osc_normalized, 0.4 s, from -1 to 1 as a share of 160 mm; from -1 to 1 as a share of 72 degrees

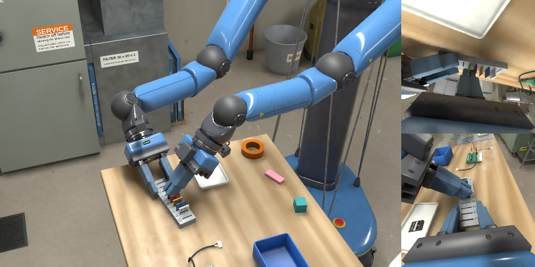R 725 -232 870, 48 72 -50, 83 -56 0, 39. L 744 -198 892, 56 -38 -74, 56 83 0, 4. Camera 1456 204 1707, -71 -33 -62, -43 90 1

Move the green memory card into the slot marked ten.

[0.000, 0.000, 0.000, 0.000, 0.000, 0.000, 0.45, -0.003, -0.001, 0.021, 0.000, 0.000, 0.000, 1.00]
